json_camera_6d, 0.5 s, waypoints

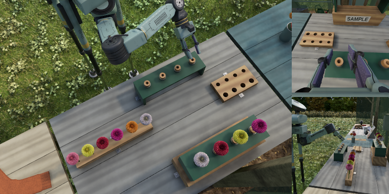R 236 -219 1161, 42 85 33, -86 48 -14, 42. Base. Camera 1212, -5 -36 -93
{"arm": {"position": [0.236, -0.219, 1.161], "rotation": [0.282, 0.223, -0.933, -0.863, 0.485, -0.145], "gripper": 0.042}, "base": [0.000, 0.000, 0.000]}

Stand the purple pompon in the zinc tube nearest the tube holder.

{"arm": {"position": [0.236, -0.220, 1.158], "rotation": [0.255, 0.214, -0.943, -0.879, 0.457, -0.134], "gripper": 0.043}, "base": [0.000, 0.000, 0.000]}
